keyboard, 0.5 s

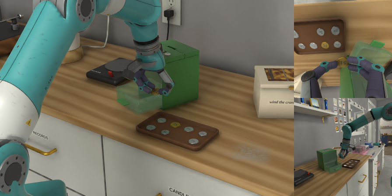R 10 497 1096, 14 97 20, -79 -1 61, 19, tips 0 -18 108, 10 15 109, -10 16 110. Camera 574, -1 42 91, 100 2 0

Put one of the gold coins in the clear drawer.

> a35 f29 w80 i4 q6 l4 x15
